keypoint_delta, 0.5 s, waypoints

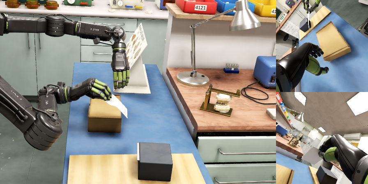R -71 590 1188, 90 44 3, 44 -90 1, 0, tips 15 43 123, 22 53 126, 4 54 125, -12 50 120, -27 50 109. L -52 655 1463, 0 100 8, -16 -8 98, 52, tips 15 -14 125, 21 -81 126, 4 -80 125, -12 -81 122, -27 -83 109. Base. Camera 778, 3 43 90, 100 -8 0

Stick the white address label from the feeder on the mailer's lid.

R450543609504493505503493506t502512495i498491496m500495498r500500500l500500500 L499500500502500496500499505t500500500i500500500r500500500l500500500 B500500500
